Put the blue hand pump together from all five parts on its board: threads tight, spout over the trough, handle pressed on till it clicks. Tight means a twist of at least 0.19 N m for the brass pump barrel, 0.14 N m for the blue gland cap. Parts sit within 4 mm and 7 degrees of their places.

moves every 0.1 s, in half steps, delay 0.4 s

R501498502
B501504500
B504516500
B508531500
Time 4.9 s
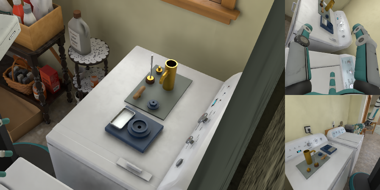C547 R398735404584539537539502408158t500410647i585472647m553573647r447573647l415472647e346622432

B511543500
B513551500
B514555500
B514553500
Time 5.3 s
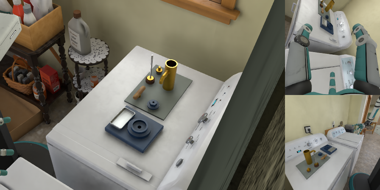C547 R399735407584539537539502408158t500410647i585472647m553573647r447573647l415472647e347622434

B512545500
B509533500
B505519500
hold
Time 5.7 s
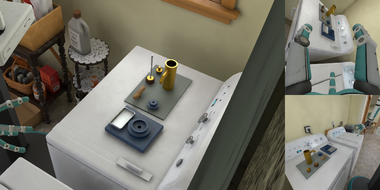C547 R410734432584540537539502408158t500410647i585472647m553573647r447573647l415472647e358622460

hold
hold
hold
hold
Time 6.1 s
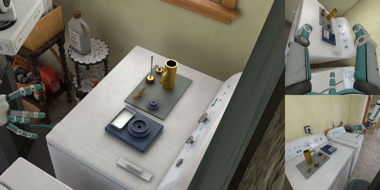C547 R415734441584540537539502408158t500410647i585472647m553573647r447573647l415472647e362622469

R517496520504494505500t500501500i499500500m499499500r501499500l501500500
R533496532510488512500t500505500i495502500m497496500r503496500l505502500
R547496544514484519500t500508500i492503500m495494500r505494500l508503500
R557494554515480522500t500510500i491503500m494492500r506492500l509503500
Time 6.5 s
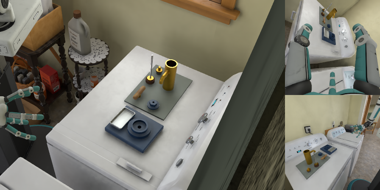C547 R414735440584539537539502408158t500410647i585472647m553573647r447573647l415472647e362622468

R563492560514476525500t500510500i491503500m494492500r506492500l509503500
R563492562512476526500t500508500i490503500m494492500r506492500l510503500
R565492561508476527500t500506500i490503500m494491500r506491500l510503500
R563494562506474527500t500505500i490503500m494491500r506491500l510503500
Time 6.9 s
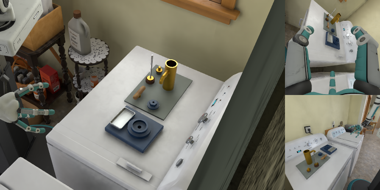C547 R421734448576544548547514413150t500417647i579475647m549567647r451567647l421475647e367620470

R564494564505474528500t500506500i490503500m494491500r506491500l510503500
R566492563501476529500t500507500i490503500m494491500r506491500l510503500
R566492565496476528500t500508500i490503500m493491500r507491500l511503500
R567492567494476527500t500508500i489504500m493491500r507491500l511504500
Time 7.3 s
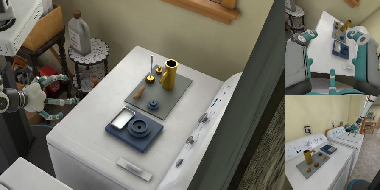C547 R435733461556553564558531424126t500427647i567478647m541557647r459557647l433478647e380617476

R570492570491478526500t500508500i489504500m493491500r507491500l511504500
R573490572487478527500t500508500i489504500m493491500r507491500l511504500
R574490575485480526500t500508500i489504500m493490500r507490500l511504500
R576490577480480523500t500509500i489504500m493490500r507490500l511504500
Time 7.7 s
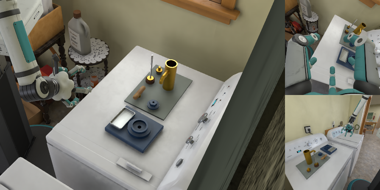C547 R449732475530563572562544435103t500436647i555482647m534546647r466546647l445482647e393615484

R577490579477482522500t500510500i489504500m493490500r507490500l511504500
R578490581476486518500t500511500i489503500m493490500r507491500l511503500
R576492581475490514500t500511499m496495499r504495499
R575492579474492512500t500511499i494502499m496495499r504495499l506502499
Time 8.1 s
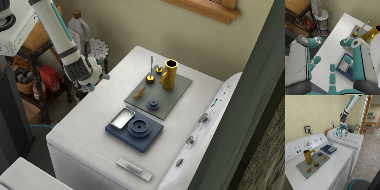C547 R464731491505574568563550441078t500446647i542487647m526535647r474535647l458487647e405614495

R575492579473494508500t500511500i495502500r503496500l505502500
R577492579473496506500t500511500m498497500r502497500l503501500
R575490579473500502500t500506498i488504496m494491496r506491496l512504496
R575490579475502500500t500501500i499500500m500500501r500499500l501500500
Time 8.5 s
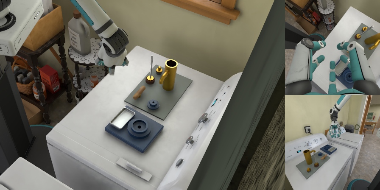C547 R481730508487584552562548438053t500459647i531490647m519526647r481526647l469490647e414614508

R573492580474506498500t500502500i501499500m501501500
R574494577475508493500t500507498i493502497m496494497r504494497l506502497
R574494577476510491500t500500501i502499501m501501501r499502501l498499501
R573496578478512490500t500500501i500500499m499500500r501500500l500500499
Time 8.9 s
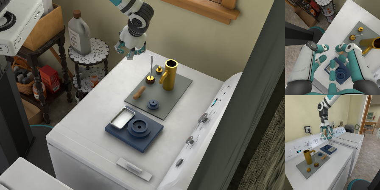C547 R498728525483593534562537430036t500471646i523493645m514520645r486520645l477493645e422617520

R572504576479512488500i506498502m503505502r497505502l494498502
R571510574481514487500m502503501
R565522568484516488500
R554534559486516490500
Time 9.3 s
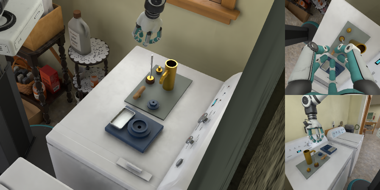C547 R517728544489598514557518420035t500472646i523492646m515520646r485520646l477492646e431624534

R535542539491512492500
R519544519494508494500
R506534505
R500522500
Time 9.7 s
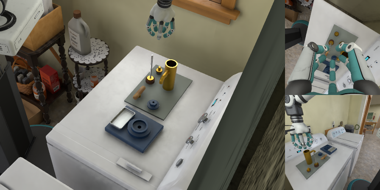C547 R530732557496600503550505414039t500473647i526491646m516523646r484522646l473491647e436632542

R497510497
hold
R497498497
hold
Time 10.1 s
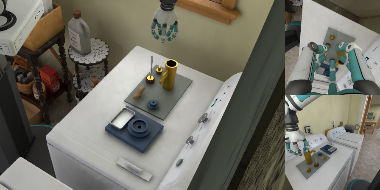C547 R535741562500600499546499411039t500473647i526491647m516523646r484523646l473491647e441641547

hold
R497498499
R497502497
R493518492
R490538487
R492564488502502499500
R495584491
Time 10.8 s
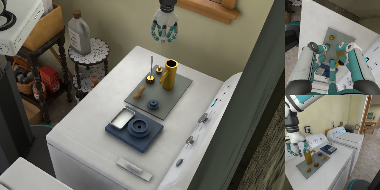C547 R535741562500600499546500411039t500473647i526491647m516523646r484523646l473491647e441641546

R497594497
R497590499
R496576499500502500500
R495560497
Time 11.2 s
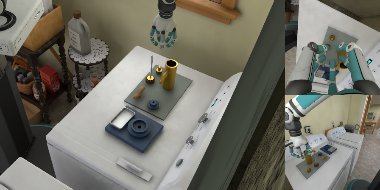C547 R534752560500600500545500411039t500473647i526491647m516523646r484523646l473491647e443646546

R497542499
R497528499
R497512499
R497502499
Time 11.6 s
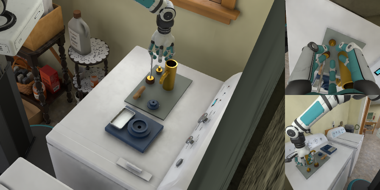C547 R534769560499600500544500410039t500473647i526491647m516523646r484523646l473491647e447655546

hold
hold
hold
hold
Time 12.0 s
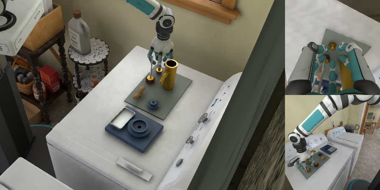C547 R534776560499600500544500410039t500473647i526491647m516523646r484523646l473491647e448660546

R497498497
R494496495
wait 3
R496516499t500503500i497501500m499498500r501498500l503501500
R494534500t500505500i495502500m497496500r502496500l505502500
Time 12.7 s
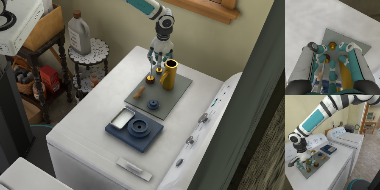C547 R533776559500600500544500410039t500473647i526491647m516523646r484523646l473491647e448659546

R496538501t500505500
R498528501501500497500t500504500i496502500m497496500r503496500l505502500
R497516499t500503498i495501498m497496498r503496498l505502498
R497502497t500510495i486504493m492489493r509489493l514504493
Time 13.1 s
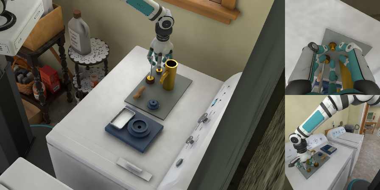C547 R533779559500600500544500410037t500474647i525492647m516522646r484522646l474492647e448660546

Rt500499500i499500500m500499500r500501500l501500500
Rt500503499i495502498m497496498r503496498l506502498
Rt500503499i495502498m497496498r503496498l505502498
R497498499t500507497i492503495m495493496r505493496l508503495
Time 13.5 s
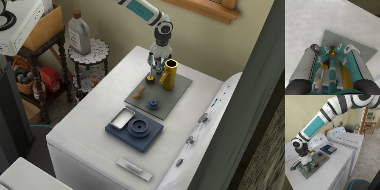C547 R533785560500600501544500410021t500481645i517494645m511515644r489515644l483495645e449664547

R497500499t500504498i494502497l505502497
Rt500499501i500500501m501501501r499501501l499500501
hold
hold
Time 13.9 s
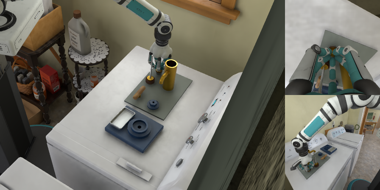C547 R533784560500600501544500410010t500486643i512496642m507510642r493510642l489496642e449664547

Rm500500501r500500501
Rt500501500
Rm499499500l501500500
Ri499501500r501499500
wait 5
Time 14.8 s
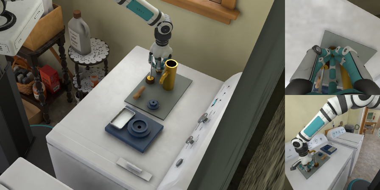C547 R533784560501600501544500410011t500486644i512496644m508511643r492511644l488496643e449664547

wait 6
R495480497
R495454497500496500500
R497424497500488500500t500501500i498501499m499498499r501498499l502501499
R496406493500480500500t500502500i497501499m498497499r502497499l503501499
R497414490500480500500t500497502i504499503m503504503r497503503l495499503
R496456493t500500502i501500503m501501503r499501503l498500503
R497490497t500501502m500500503r500500503l499500503
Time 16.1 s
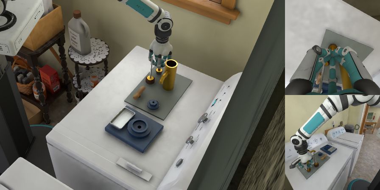C547 R533778560501600501546500411011t500486644i512496644m508511643r493511644l489496643e448661546

Rt500503501i497501501r502498501l502500501
Rt500502500i497501499m498498499r502497499l502500499
Rt500511494i484505490m491487490r510487490l515505491
R498510501t500508495i488504492m493490492r507490492l511504493
